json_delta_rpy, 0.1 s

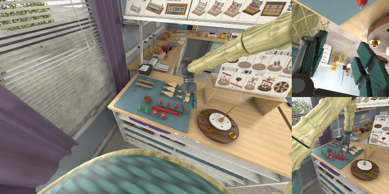R 620 -69 140, -68 -28 -68, 38 -93 0, 55. Camera 125 30 660, 64 26 -72, 38 -93 0

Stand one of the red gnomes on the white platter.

{"arm": {"position": {"x": -6.4, "y": 23.1, "z": -0.9}, "rotation": {"roll": 0.3, "pitch": -1.2, "yaw": -4.1}}}
